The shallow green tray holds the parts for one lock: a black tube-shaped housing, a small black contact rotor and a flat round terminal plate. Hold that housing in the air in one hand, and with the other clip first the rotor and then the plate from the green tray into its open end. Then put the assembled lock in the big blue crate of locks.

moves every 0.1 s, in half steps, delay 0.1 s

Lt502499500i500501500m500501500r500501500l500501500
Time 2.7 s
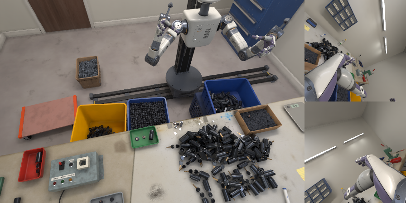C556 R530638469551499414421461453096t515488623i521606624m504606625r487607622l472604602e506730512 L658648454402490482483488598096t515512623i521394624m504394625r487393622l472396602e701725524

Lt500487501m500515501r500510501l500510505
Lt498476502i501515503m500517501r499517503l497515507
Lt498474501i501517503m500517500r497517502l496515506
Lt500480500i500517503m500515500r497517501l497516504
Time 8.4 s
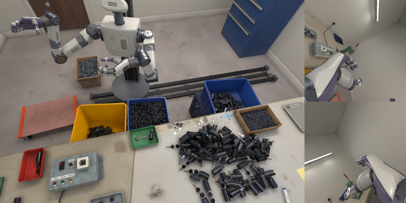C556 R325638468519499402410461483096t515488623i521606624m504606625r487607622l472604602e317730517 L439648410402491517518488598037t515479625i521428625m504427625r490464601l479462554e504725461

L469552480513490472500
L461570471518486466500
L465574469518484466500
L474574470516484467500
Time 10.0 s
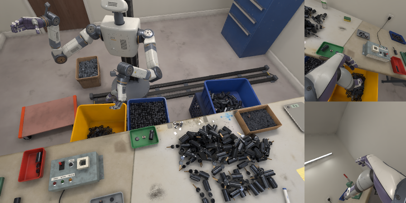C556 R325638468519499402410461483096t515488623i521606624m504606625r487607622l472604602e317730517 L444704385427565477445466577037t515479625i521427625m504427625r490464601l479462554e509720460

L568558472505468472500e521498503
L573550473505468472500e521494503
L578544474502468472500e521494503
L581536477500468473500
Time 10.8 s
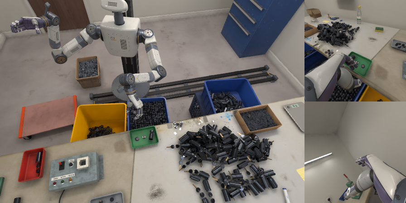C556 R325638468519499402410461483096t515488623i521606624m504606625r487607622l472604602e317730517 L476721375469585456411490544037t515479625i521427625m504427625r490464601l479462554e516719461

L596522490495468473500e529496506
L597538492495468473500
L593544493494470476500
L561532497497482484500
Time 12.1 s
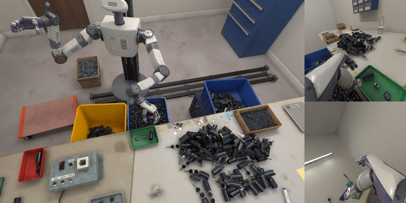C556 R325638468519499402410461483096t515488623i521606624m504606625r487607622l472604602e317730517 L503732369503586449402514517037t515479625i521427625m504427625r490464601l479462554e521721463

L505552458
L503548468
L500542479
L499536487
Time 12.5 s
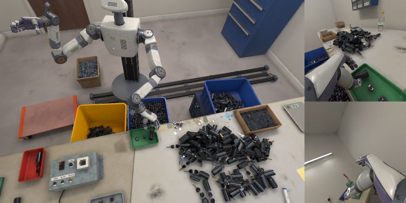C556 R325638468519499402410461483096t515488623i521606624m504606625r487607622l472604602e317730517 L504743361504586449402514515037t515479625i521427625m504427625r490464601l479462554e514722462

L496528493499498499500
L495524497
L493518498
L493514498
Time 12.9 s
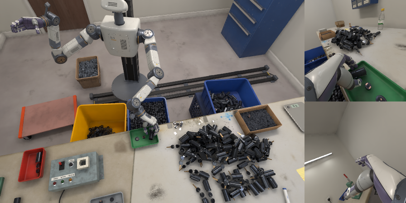C556 R325638468519499402410461483096t515488623i521606624m504606625r487607622l472604602e317730517 L503749359505586449402514515037t515479625i521427625m504427625r490464601l479462554e511724462

L496508498
hold
Lm500499501
hold
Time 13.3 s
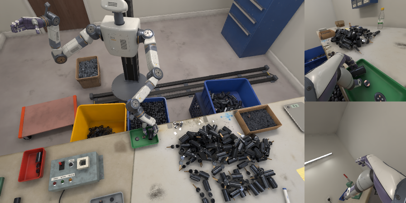C556 R325638468519499402410461483096t515488623i521606624m504606625r487607622l472604602e317730517 L502751359505586449402515514036t515479625i521427625m504428625r490464601l479462554e510724462

Lm499498502
Lt500484500i500508501m499499500
Lt501476497i501514497m500507499
Lt502475496i500516496m500514496
Lt504471491i500516495m500515494
Lt504467488i499516495m500515493
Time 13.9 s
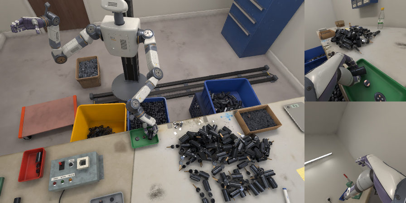C556 R325638468519499402410461483096t515488623i521606624m504606625r487607622l472604602e317730517 L502751359505586449402515514023t515469626i522432626m504431625r490464601l479462554e510724462

Lt502466488m501515493
Lt500466487
hold
Lt500466487
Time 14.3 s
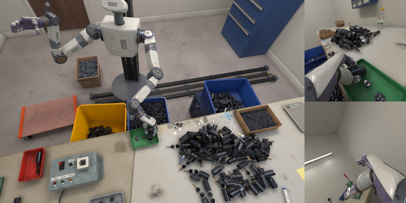C556 R325638468519499402410461483096t515488623i521606624m504606625r487607622l472604602e317730517 L502751359505586449402515514022t515469626i523432625m503433624r490464601l479462554e510724462

hold
hold
L500482500e504488499
L498460504e510478496
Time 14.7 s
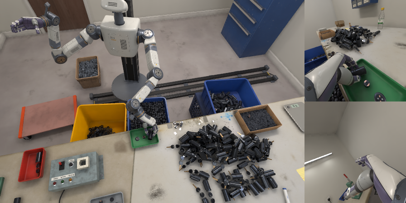C556 R325638468519499402410461483096t515488623i521606624m504606625r487607622l472604602e317730517 L502751358505586449402514514022t514469626i523432625m504432624r490464601l479462554e510724462

L495432515
L491418529
L489410542
L487414552
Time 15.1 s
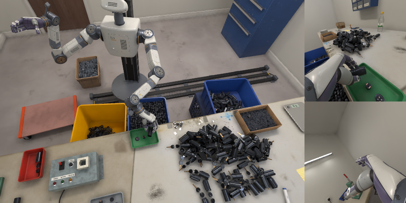C556 R325638468519499402410461483096t515488623i521606624m504606625r487607622l472604602e317730517 L501740361505586449402515514022t513469626i523433625m504432624r490464601l479462554e513720461

L482424567
L480438577501500501500
L481454573e527496506
L485466559e525486504
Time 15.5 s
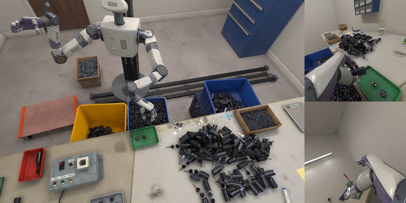C556 R325638468519499402410461483096t515488623i521606624m504606625r487607622l472604602e317730517 L498724373505586449402514515022t513469626i523433625m504432624r490464601l479462554e519718462

L483472547500500500500e541444504
L488480540e551418506
L497488527e535432504
hold
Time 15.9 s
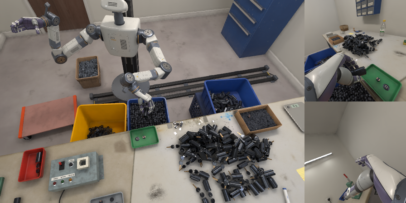C556 R325638468519499402410461483096t515488623i521606624m504606625r487607622l472604602e317730517 L495719384505585448402514515022t513469626i523433625m504432624r490464601l479462554e527710463

hold
hold
hold
hold
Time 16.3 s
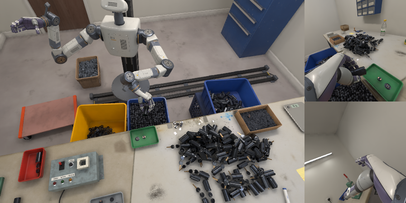C556 R325638468519499402410461483096t515488623i521606624m504606625r487607622l472604602e317730517 L495718385505586449402514514022t513469626i523433625m504432624r490464601l479462554e528706463

hold
B500500504
B499501514
B499503526
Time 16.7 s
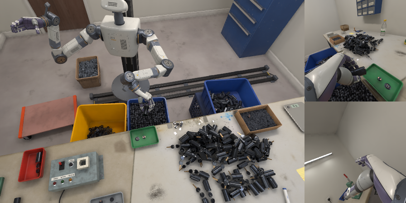C556 R325638467519499402410461483096t515488623i521606624m504606625r487607622l472604602e317730517 L495718385505586449402514514022t513469626i523433625m504432624r490464601l479462554e529706464

B499504537
B498505548
B498506557
B498507565
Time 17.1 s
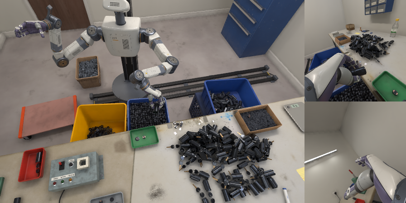C556 R337638456529499404412461474096t515488623i521606624m504606625r487607622l472604602e324730505 L515718391510586449401514504022t513469626i523433625m504432624r490464601l479462554e540706473

B498508572
B499509576
B499509580
B499509581
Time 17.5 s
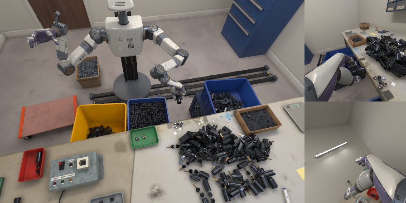C556 R365638437548499412419461456096t515488623i521606624m504606625r487607622l472604602e343730482 L553718410520586452402514484022t513469626i523433625m504432624r490464601l479462554e561706495

B500509581
B501509580
B502509576
B502508570
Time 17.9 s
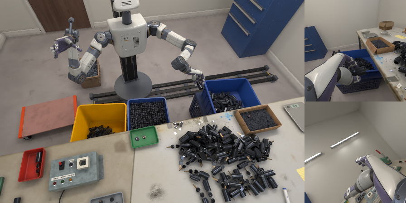C556 R402638423567499425431461439096t515488623i521606624m504606625r487607622l472604602e369730461 L590718439530586458409514462022t513469626i523433625m504432624r490464601l479462554e578706524

B501507562
B501505553
B502504544
B502503533
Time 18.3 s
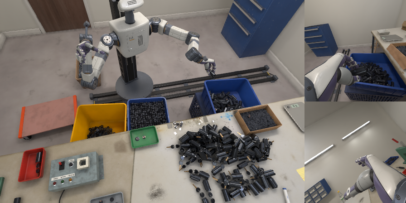C556 R433638417579499439444461427096t515488623i521606624m504606625r487607622l472604602e394730448 L615718468537586464417514446022t513469626i523433625m504432624r490464601l479462554e588706549

B501502521
B500501509
hold
hold
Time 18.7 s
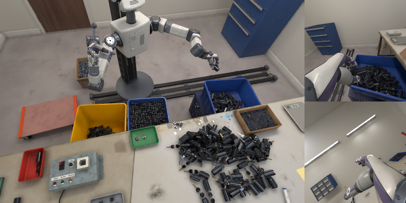C556 R445638416583499445449461424096t515488623i521606624m504606625r487607622l472604602e404730444 L623718480540586467421514440022t513469626i523433625m504432624r490464601l479462554e590706558

hold
hold
hold
hold
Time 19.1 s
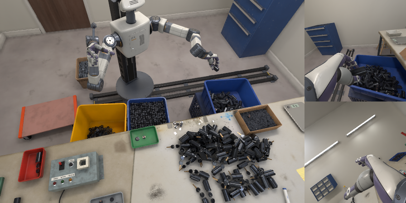C556 R444638415583499445449461424096t515488623i521606624m504606625r487607622l472604602e403730444 L623718479540586467421514440022t513469626i523433625m504432624r490464601l479462554e590706558

hold
Rm500499500
Ri498500500m500488501r500494501l500499500
Ri496500500m500457488r500467498l502482507
Ri495500500m502443464r502439474l505451500
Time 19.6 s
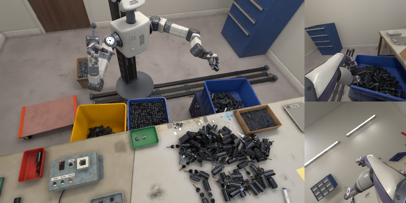C556 R444638415583499445449461424096t515488623i520606624m504597626r487602622l472602603e403730444 L623718479540586467421514440022t513469626i523433625m504432624r490464601l479462554e590706558

Rm502458455r502447453l507438474
Ri498500500m502482467r504472453l505458452
Rl503486463
Rm500498493r500499492l500502484
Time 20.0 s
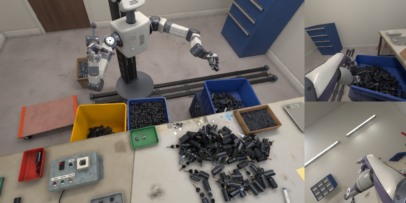C556 R444638415583499445449461424072t515488623i516605624m506544580r490540574l478537570e403730444 L623718479540586467421514440022t513469626i523433625m504432624r490464601l479462554e590706558

Rm500500496r500500498l500501496
R505508493503498503500t500510501i500490501r500501496l501501496 L495506483497506500500
R514526482508496512500t500512502i500489502 L485518444489518502500
R522544470510496518500t500514501i500486501 L475528408481528503500
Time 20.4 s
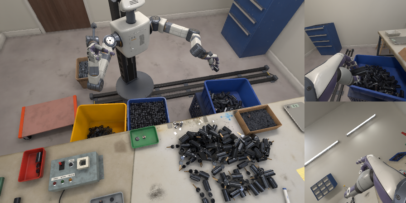C556 R445639415584501445450461423062t515494624i515599625m506543575r490540567l479539560e403730444 L622719477539585465420513442022t513469626i523433625m504432624r490464601l479462554e590707558

R525552465513496521500t500512500i500487500 L468528392479534503500
R525552465513494521500t500510500i500489500 L464524393477536501500e483518472
R525550468514494522500t500511500i500489500 L458514398476534503500e483512472
R525550468511494522500t500511500i500488500 L451508402476534506500
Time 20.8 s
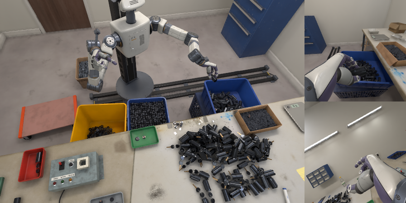C556 R450650408584517449458461418040t515508625i515583626m506543575r490540566l479539559e402733446 L616724456527580446408504460022t513469626i523433625m504432624r490464601l479462554e586711551

R525552465511494522500t500509500i500488500 L445504402475534508500
R525552465511492522500t500509500i500495500 L439502404475534508500
R525550465511492522500t500500499i500496499 L436500410475534508500
R525550468511494522500t501513497i502483496m500500498r500500498l500500499 L432502416474534510500e480516475
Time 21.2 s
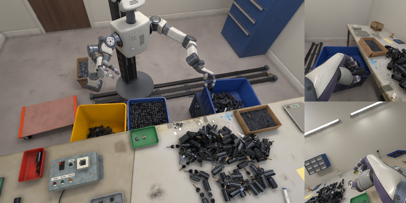C556 R455661402583534455468462413022t515520625i516572626m506543575r490540566l479539559e400734447 L604724436510571430402495481022t513469626i523433625m504432624r490464601l479462554e582714545

R526550466510494523500t500502500i500497500m500500499r500500499l500499500 L430502421475532511500e480514478
R526550466510494523500t501515497i501489497m500500498r500500498l500500499 L424504426475532514500e479518476
R525550465510492523500t499498501i498508502m500500501r500500501l500500501 L419504430475532514500e477522477
R526548466510492523500 L418504434475532514500
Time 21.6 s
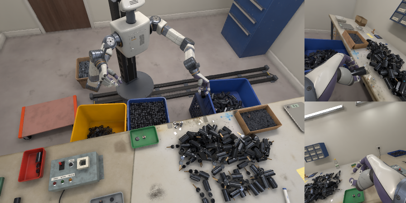C556 R460671395578549461478464409007t516530623i517561623m506543573r490540565l479539558e398734447 L589725420488558420401486505022t513469626i523433625m504432624r490464601l479462554e578717540

R526548466509492522500 L416502441475532514500
R526550466509494522500 L417504448476532516500
R526552466509494522500 L414502454475532517500
R526550466507492523500 L413504459476530518500e477526486
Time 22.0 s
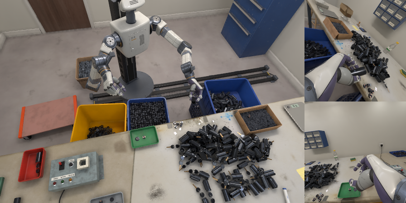C556 R465681389571563469488467406017t515524624i515569626m506543574r490540566l479539560e398733447 L572725409465543416406479528022t513469626i523433625m504432624r490464601l479462554e573722536

R526550466507492523500 L413504465476530518500e478524487
R526550466507492523500 L413504470476530518500e477526489
R526550466507492523500 L414504475478530520500e475526490
R528550465507492523500 L413504480478530520500e477522489
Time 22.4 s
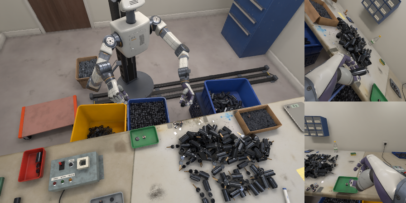C556 R470692383562575476498471404017t515524624i515569626m506543574r490540566l479539560e400731446 L554725402444524420417474550022t513469626i523433625m504432624r490464601l479462554e568727533

R528550465507494523500 L416504486478530520500e481518490
R528550468507494523500 L417506493479530521500e483514493
R528552468507492523500 L419506499479530521500e485512492
R528552468507492523500 L423504504480528520500e476522491
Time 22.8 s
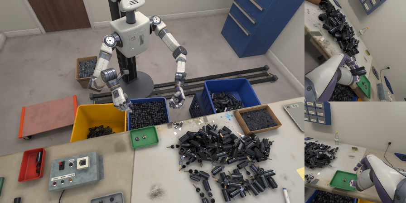C556 R475702376550585483507476403017t515524624i515569626m506543574r490540566l479539560e404729444 L537725400427504432433473569022t513469626i523433625m504432624r490464601l479462554e564731531

R529550466507492523500 L424506508480528520500
R529550466507494523500 L427504511480528520500
R526548466504494523500 L430504517479528521500
R528548468504494523500 L431504521479530521500e430558493
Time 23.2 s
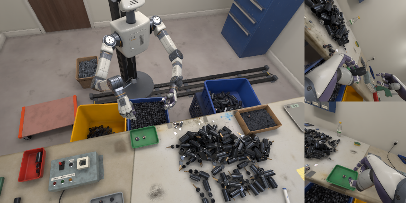C556 R480713370536593490516483403017t515524624i515569626m506543574r490540566l479539560e411727442 L522725402416485447452475584022t513469626i523433625m504432624r490464601l479462554e557738529

R529542466504492523500 L435504526479530521500e444540494
R531540465506492524500 L439502530479530521500e452528494
R531540465506494524500 L443504535479530521500e456524496
R528544468504494523500 L445504538479530521500e465516496
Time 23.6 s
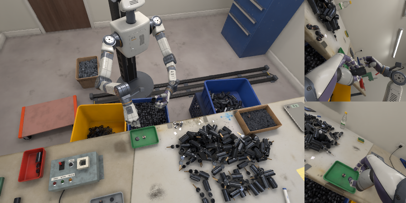C556 R485722363521598495523490403017t515524624i515569626m506543574r490540566l479539560e419723440 L509725408412466468473482595022t513469626i523433625m504432624r490464601l479462554e544748528

R528552468504494523500 L451506541479530521500e469512495
R526558469504494520500 L453508544482530522500e475508496
R527562471504494520500 L456508544482530522500e478502493
R523556475503496519500 L462508539483526517500e482496492
